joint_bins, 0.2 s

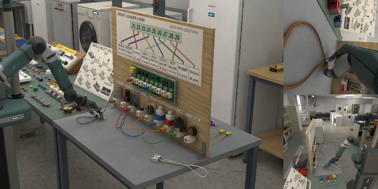R joints -93 49 108 -32 -58, 51 628 21, 49 49 -72, -71 70 0, 19, tips 15 23 124, 15 71 126, 6 43 74. Torso joints 668. Base. Camera 2248 -364 995, -82 48 -33, 51 86 -1

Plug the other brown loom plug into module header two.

129 132 125 127 128 49 128 128 128 128 128 128 128 128 128 128 128 128 128
